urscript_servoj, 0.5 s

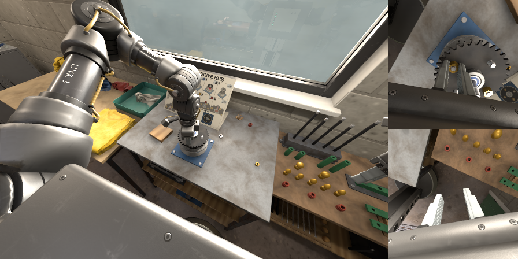R joints 135 50 -125 123 -76 23 124, 430 -360 251, 0 0 -100, 54 -84 0, 39. L joints 113 25 -121 123 -61 6 -64, 441 189 129, 0 0 -100, 93 37 0, 16. Torso joints 764. Base. Head 22 49. Camera 122 30 607, 61 25 -75, 38 -92 0
servoj([2.3484, 0.8809, -2.1833, 2.1547, -1.3320, 0.3979, 2.1690]) # right
rq_move(165) # right
servoj([1.9694, 0.4337, -2.1188, 2.1452, -1.0705, 0.1094, -1.1180]) # left
rq_move(218) # left
set_torso([0.764])
set_base([0.000, 0.000, 0.0000])
set_head([0.3906, 0.8516])

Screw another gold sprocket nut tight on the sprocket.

servoj([2.3495, 0.8817, -2.1832, 2.1553, -1.3325, 0.3985, 2.1688]) # right
servoj([1.9892, 0.4227, -2.1497, 2.1519, -1.0378, 0.1101, -1.9323]) # left
rq_move(255) # left
set_base([0.000, 0.000, -0.0004])
